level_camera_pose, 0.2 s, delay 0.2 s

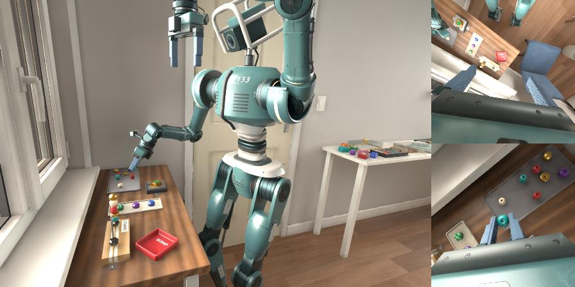R -373 408 1037, -51 86 4, 10 1 100, 25. L -91 -48 716, 0 100 0, 66 0 -75, 110. Base. Camera 1287, 1 26 97, 100 -4 0
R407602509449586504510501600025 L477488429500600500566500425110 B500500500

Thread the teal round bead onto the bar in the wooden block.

R411591489449586500502501600000
